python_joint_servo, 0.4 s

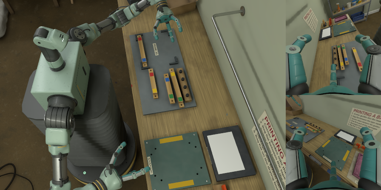R joints -8 47 58 128 -100 96 -118, 357 -381 286, 73 64 -25, 53 -76 -38, 142, tips 0 -82 147, 71 41 147, -71 41 147. L joints 50 51 -11 90 -97 106 -156, 516 269 302, 22 -91 -35, -94 -30 18, 124, tips 0 70 147, 61 -35 147, -61 -35 147. Torso joints 352. Base. Camera 465 -700 1347, -6 51 -86, 100 2 -6
right.servo_j([-0.134, 0.819, 1.016, 2.231, -1.738, 1.677, -2.053])
right.gripper.move(0.142)
right.move_thumb(0.000, -0.082, 0.147)
right.move_index(0.071, 0.041, 0.147)
right.move_middle(-0.071, 0.041, 0.147)
left.servo_j([0.865, 0.885, -0.190, 1.579, -1.686, 1.845, -2.728])
left.gripper.move(0.124)
left.move_thumb(0.000, 0.070, 0.147)
left.move_index(0.061, -0.035, 0.147)
left.move_middle(-0.061, -0.035, 0.147)
torso.move(0.352)
base.move(0.000, 0.000, 0.000)

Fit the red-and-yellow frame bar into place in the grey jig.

left.servo_j([0.963, 0.954, -0.350, 1.789, -1.878, 1.854, -2.611])
left.gripper.move(0.096)
left.move_thumb(0.000, 0.060, 0.147)
left.move_index(0.045, -0.027, 0.147)
left.move_middle(-0.045, -0.027, 0.147)
base.move(0.000, 0.000, -0.001)
